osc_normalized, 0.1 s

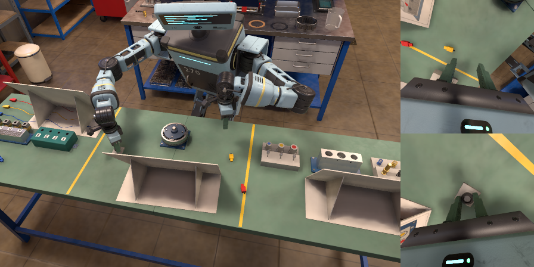R 633 -177 30, 1 0 -100, -50 -87 -1, 27. L 382 263 170, 0 0 -100, -82 -57 0, 48. Base. Camera 1221 633 1055, -60 -35 -72, -48 88 -3

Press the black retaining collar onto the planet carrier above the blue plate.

[-0.004, 0.005, 0.068, 0.000, 0.000, 0.000, 1.00, 0.000, 0.000, 0.000, 0.000, 0.000, 0.000, 0.13, 0.000, 0.000, 0.000]
